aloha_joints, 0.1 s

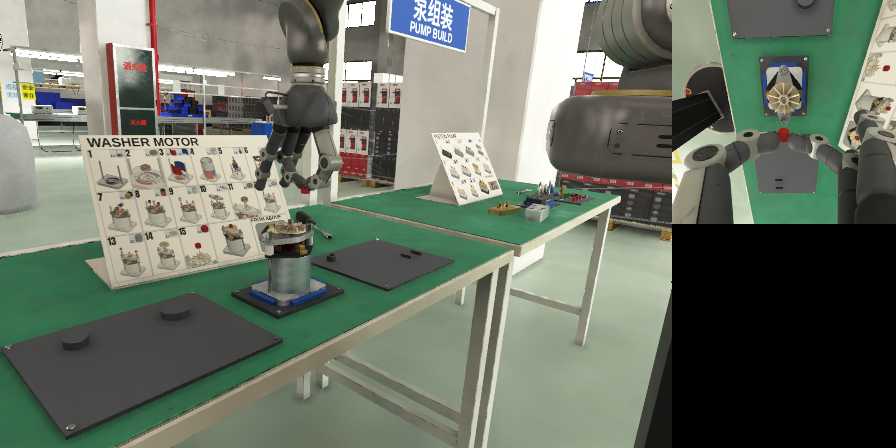R joints -17 34 -26 114 12 45 -12, 547 -36 192, -2 1 -100, 92 -39 -2, 9, tips 0 -18 159, 30 99 175, 0 14 160, -30 101 174. Torso joints 879. Base. Camera 184 688 328, 37 -90 -24, -92 -39 5
[-0.301, 0.598, -0.454, 1.982, 0.212, 0.782, -0.218, 0.06, 0.000, -0.018, 0.159, 0.030, 0.099, 0.175, 0.000, 0.014, 0.160, -0.030, 0.101, 0.174, 0.879, 0.000, 0.000, 0.000]

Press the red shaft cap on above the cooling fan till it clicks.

[-0.325, 0.641, -0.417, 1.954, 0.224, 0.757, -0.215, 0.00, 0.000, -0.008, 0.152, 0.030, 0.099, 0.175, 0.000, 0.000, 0.152, -0.030, 0.100, 0.174, 0.879, 0.000, 0.000, 0.000]
